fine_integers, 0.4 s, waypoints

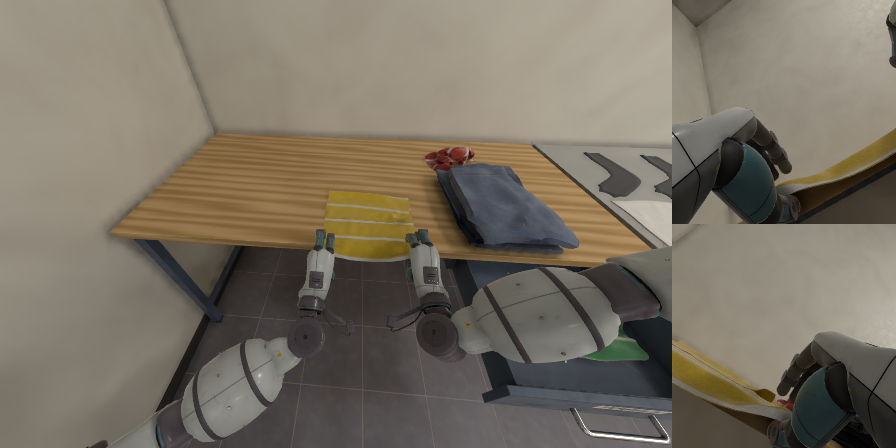R 664 -175 815, 85 0 -53, 53 0 85, 34, tips 22 29 153, 30 84 154, 6 84 154. L 656 69 815, 94 0 -34, -34 -1 -94, 30, tips 22 -31 153, 30 -81 154, 6 -82 154. Base. Head 5 45. Camera 235 7 1328, 70 6 -71, 9 -100 0
66374,-17467,81475,16052,16071,8938,3444,2164,2937,15307,2954,8401,15413,604,8441,15410,65633,6862,81488,-14680,14553,-10235,3024,2151,-3074,15312,2968,-8077,15445,566,-8198,15416,0,0,0,875,7854

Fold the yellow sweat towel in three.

66067,-17519,81441,16051,16067,8941,2351,2173,3562,15311,2953,8012,15413,606,7793,15412,65400,6863,81420,-14680,14553,-10233,1804,2159,-3698,15316,2967,-7324,15450,568,-7552,15418,1,-18,0,877,7854
